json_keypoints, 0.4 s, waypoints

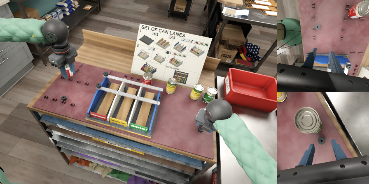R 721 -401 66, 29 -3 -96, -10 -100 0, 48. L 570 249 196, 0 0 -100, 100 4 0, 36. Camera 190 -282 756, 60 27 -75, 48 -87 7
{"right": {"points": [686.8, -397.8, 180.9, 724.8, -367.5, 66.0, 718.2, -435.0, 66.0]}, "left": {"points": [570.0, 249.5, 316.4, 598.4, 250.5, 196.4, 542.2, 248.3, 196.3]}}

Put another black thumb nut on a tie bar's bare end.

{"right": {"points": [684.5, -396.4, 166.7, 721.8, -362.7, 52.6, 720.4, -430.5, 52.3]}, "left": {"points": [570.2, 250.8, 315.7, 598.1, 252.3, 195.6, 541.9, 250.1, 195.7]}}
